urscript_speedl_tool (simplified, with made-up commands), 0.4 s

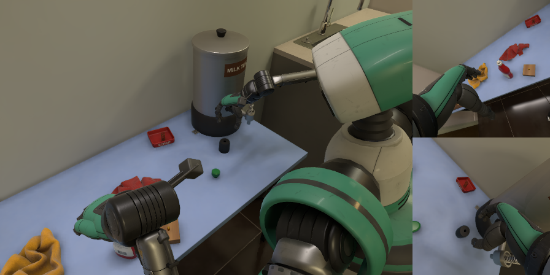R 99 667 869, -1 100 0, -81 0 58, 55, tips 15 12 124, 24 81 126, 6 82 125, -10 40 66, -21 39 59. L -133 473 277, 0 100 0, 77 0 -64, 96, tips 15 12 123, 21 -106 124, 4 -106 125, -13 -107 122, -28 -104 102. Base. Camera 801, 2 65 76, 100 -3 0

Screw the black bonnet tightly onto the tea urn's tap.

right: speedl(in_tool([0.014, 0.008, 0.090, 0.00, 0.00, -0.12]), a=5)
right: rq_move(109)
right: set_thumb([0.000, 0.000, 0.000])
right: set_index([0.000, 0.000, 0.000])
right: set_middle([0.000, 0.000, 0.000])
right: set_ring([0.000, 0.000, 0.000])
right: set_little([0.000, 0.000, 0.000])
left: speedl(in_tool([0.000, 0.000, 0.000, 0.00, 0.00, 0.00]), a=5)
left: rq_move(0)
left: set_thumb([0.000, 0.000, 0.000])
left: set_index([0.000, 0.000, 0.000])
left: set_middle([0.000, 0.000, 0.000])
left: set_ring([0.000, 0.000, 0.000])
left: set_little([0.000, 0.000, 0.000])
set_base([0.000, 0.000, 0.000])
